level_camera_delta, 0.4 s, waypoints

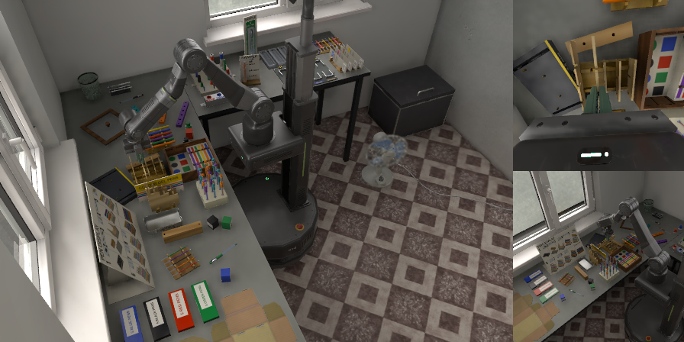R -529 1398 1414, -1 100 0, 93 0 37, 3. Base. Camera 1514, -1 72 69, 100 2 0

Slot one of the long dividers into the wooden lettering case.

R586480534500500500497 B500500500
